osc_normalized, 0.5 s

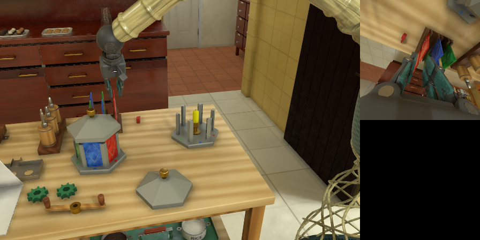R 960 -278 178, 14 -39 -91, 94 35 -1, 24. Camera 682 757 641, 3 -87 -50, -100 -3 0

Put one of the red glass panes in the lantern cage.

[0.060, -0.005, -0.098, -0.007, -0.001, -0.155, 0.57]
